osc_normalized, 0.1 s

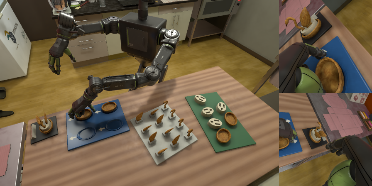R 548 -185 251, 0 0 -100, 100 0 0, 96, tips 15 -12 123, 21 106 124, 4 106 125, -13 107 122, -28 104 102. L 646 -51 35, 3 0 -100, -75 66 -2, 96, tips 15 11 123, 23 -104 125, 7 -106 125, -10 -40 66, -21 -39 60. Base. Camera 930 448 728, -61 -31 -73, -47 88 2

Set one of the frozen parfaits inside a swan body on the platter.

[0.000, 0.000, 0.000, 0.000, 0.000, 0.000, -1.00, 0.000, 0.000, 0.000, 0.000, 0.000, 0.000, 0.000, 0.000, 0.000, 0.000, 0.000, 0.000, 0.000, 0.000, 0.000, -0.018, 0.023, 0.061, 0.001, 0.001, -0.014, -1.00, 0.000, 0.000, 0.000, 0.000, 0.000, 0.000, 0.000, 0.000, 0.000, 0.000, 0.000, 0.000, 0.000, 0.000, 0.000, 0.000, 0.000, 0.000]
